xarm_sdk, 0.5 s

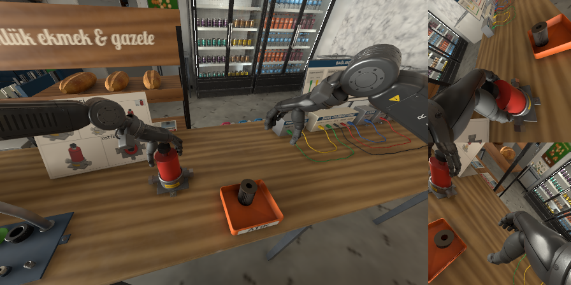R 509 -255 245, 0 0 -100, 90 45 0, 75, tips 15 2 125, 21 92 125, 4 92 126, -13 92 122, -28 94 108. L 539 111 139, 0 0 -100, -50 87 0, 84, tips 16 3 125, 21 -96 125, 4 -96 125, -13 -96 122, -28 -97 106. Base. Camera 177 -10 500, 76 -10 -64, -11 -99 2
right.set_servo_cartesian([508.5, -255.2, 244.9, 179.9, 0.0, 116.4])
right.set_gripper_position(666)
right.move_thumb(14.8, 1.6, 124.5)
right.move_index(21.2, 91.7, 125.1)
right.move_middle(4.3, 91.9, 125.6)
right.move_ring(-12.5, 92.1, 121.8)
right.move_little(-27.8, 93.6, 107.6)
left.set_servo_cartesian([539.1, 110.6, 138.8, 179.9, 0.1, -150.0])
left.set_gripper_position(744)
left.move_thumb(15.5, 3.0, 124.7)
left.move_index(21.0, -95.8, 125.3)
left.move_middle(4.0, -96.4, 125.5)
left.move_ring(-13.0, -96.5, 121.6)
left.move_little(-27.6, -96.7, 106.2)
base.move(0.0, 0.0, 0.0)

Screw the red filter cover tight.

right.set_servo_cartesian([508.5, -256.6, 243.8, 180.0, -0.1, 116.4])
right.set_gripper_position(669)
right.move_thumb(14.9, 0.8, 124.4)
right.move_index(21.2, 92.2, 125.1)
right.move_middle(4.4, 91.8, 125.6)
right.move_ring(-12.5, 92.3, 121.8)
right.move_little(-27.8, 93.8, 107.9)
left.set_servo_cartesian([538.2, 108.9, 139.1, 180.0, 0.1, -116.7])
left.set_gripper_position(746)
left.move_thumb(15.8, 2.8, 124.6)
left.move_index(21.5, -95.8, 125.4)
left.move_middle(4.0, -96.7, 125.4)
left.move_ring(-13.0, -96.7, 121.6)
left.move_little(-27.6, -96.8, 106.2)
